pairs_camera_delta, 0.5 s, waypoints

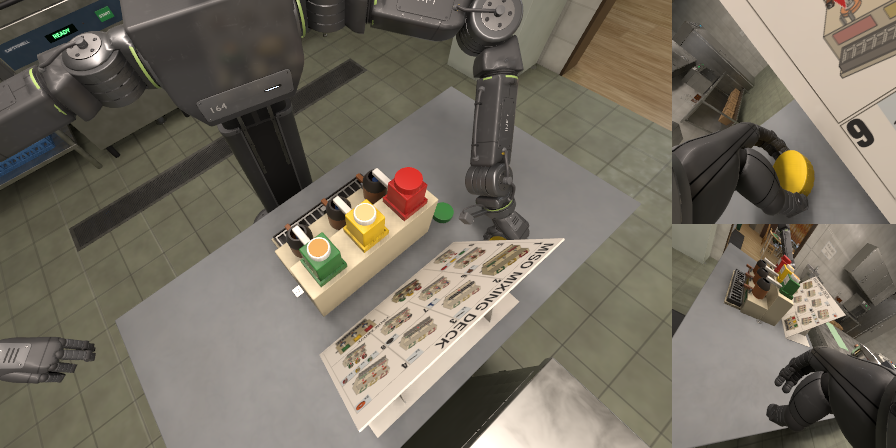R -451 228 556, 10 47 88, 99 -10 -7, 22, tips 13 22 104, 20 57 105, 6 56 105, -9 34 55, -18 33 50. L 394 54 763, 10 47 87, -75 -55 38, 47, tips 13 -8 105, 20 -68 105, 5 -67 105, -8 -34 54, -18 -33 49. Base. Camera 750, -10 -47 -88

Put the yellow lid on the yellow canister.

R: position x=+0 y=+1 z=+0 rotation rx=+0.0 ry=-0.2 rz=+0.1 grip=+1 thumb thumb_x=+0 thumb_y=+0 thumb_z=+0 index index_x=+0 index_y=+1 index_z=+0 middle middle_x=+0 middle_y=+0 middle_z=+0 ring ring_x=+0 ring_y=+0 ring_z=+0 little little_x=-1 little_y=+0 little_z=+0 | L: position x=-7 y=-33 z=-61 rotation rx=+0.0 ry=+0.2 rz=+0.4 grip=-15 thumb thumb_x=+2 thumb_y=-26 thumb_z=-5 index index_x=-1 index_y=+14 index_z=-2 middle middle_x=+0 middle_y=+14 middle_z=-3 ring ring_x=+0 ring_y=+0 ring_z=-3 little little_x=+0 little_y=+0 little_z=-4 | base forward=+0 left=+0 turn_left=-0.1
